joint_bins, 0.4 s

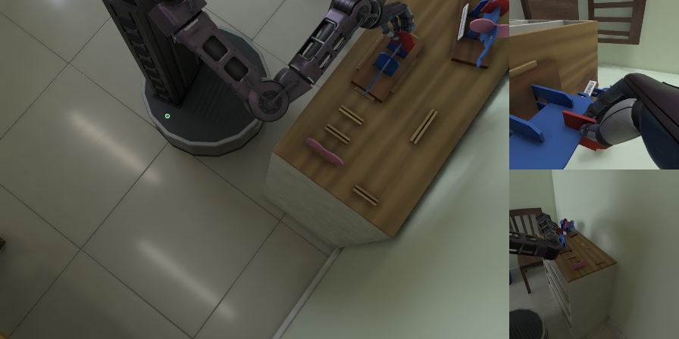R joints 61 19 -68 104 33 -63 -25, 552 77 942, 71 -11 -70, 8 99 -7, 2, tips 13 31 104, 18 46 106, 3 45 105, -11 42 102, -24 42 91. Torso joints 646. Base. Camera 450 -574 1948, -7 19 -98, 91 41 1

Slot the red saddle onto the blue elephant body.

127 127 127 126 127 129 128 0 128 128 128 128 128 128 128 128 128 128 128 128 128 128 128 128 128 128 128
